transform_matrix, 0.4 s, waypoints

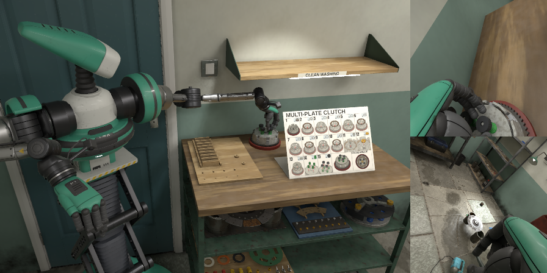R 485 -202 278, 13 2 -99, 97 21 13, 5, tips 15 32 125, 16 61 126, 7 43 74, -10 40 66, -21 39 59. L 169 874 106, -1 0 -100, 3 -100 0, 28, tips 15 -26 124, 24 -68 125, 6 -68 125, -10 -41 66, -21 -40 59. Base. Camera 1076 -389 801, -67 59 -44, 66 75 0
right matrix: -0.212 0.968 0.133 0.485 0.977 0.211 0.019 -0.202 -0.009 0.134 -0.991 0.278; gripper: 0.005; thumb: 0.015 0.032 0.125; index: 0.016 0.061 0.126; middle: 0.007 0.043 0.074; ring: -0.010 0.040 0.066; little: -0.021 0.039 0.059
left matrix: 1.000 0.026 -0.007 0.169 0.026 -1.000 -0.001 0.874 -0.007 0.001 -1.000 0.106; gripper: 0.028; thumb: 0.015 -0.026 0.124; index: 0.024 -0.068 0.125; middle: 0.006 -0.068 0.125; ring: -0.010 -0.041 0.066; little: -0.021 -0.040 0.059
base: 0.000 0.000 0.000

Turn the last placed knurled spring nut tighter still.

right matrix: -0.212 0.968 0.133 0.485 0.977 0.211 0.020 -0.202 -0.009 0.134 -0.991 0.278; thumb: 0.015 0.033 0.125; middle: 0.006 0.043 0.074
left matrix: 1.000 0.019 -0.008 0.168 0.019 -1.000 0.001 0.874 -0.008 -0.001 -1.000 0.104; gripper: 0.025; thumb: 0.015 -0.028 0.124; index: 0.024 -0.066 0.125; middle: 0.006 -0.066 0.125; little: -0.022 -0.040 0.058
